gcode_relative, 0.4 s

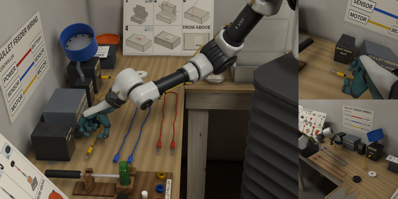R 458 -477 37, 27 19 -94, 63 -78 2, 13, tips 17 27 106, 17 67 108, 6 44 74, -10 40 66, -21 39 59. Base. Camera 883 451 809, -49 -69 -53, -80 59 -4

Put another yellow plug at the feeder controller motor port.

G91 G1 X2.3 Y1.7 Z-14.2 A0.9 B0.2 C7.2 S13.3
